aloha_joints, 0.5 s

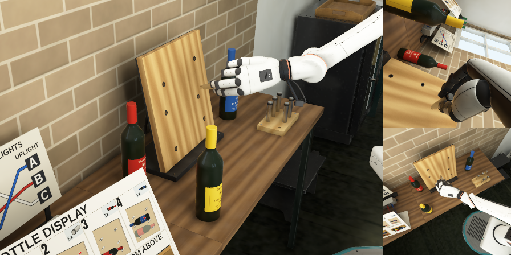R joints 10 1 127 -1 -32 -58, 714 -132 312, 69 -65 -33, 70 70 10, 6, tips 22 50 176, 34 76 178, 8 79 178, -15 60 80, -31 59 72. Torso joints 489. Base. Camera 930 1244 897, -8 -88 -47, -100 8 2
[0.171, 0.020, 2.224, -0.022, -0.553, -1.012, 0.05, 0.022, 0.050, 0.176, 0.034, 0.076, 0.178, 0.008, 0.079, 0.178, -0.015, 0.060, 0.080, -0.031, 0.059, 0.072, 0.489, 0.000, 0.000, 0.000]

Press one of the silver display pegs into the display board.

[0.246, 0.195, 2.041, -0.538, -0.739, -0.683, 0.00, 0.021, 0.068, 0.170, 0.032, 0.068, 0.175, 0.008, 0.069, 0.173, -0.015, 0.061, 0.079, -0.030, 0.059, 0.073, 0.489, 0.000, 0.000, 0.000]
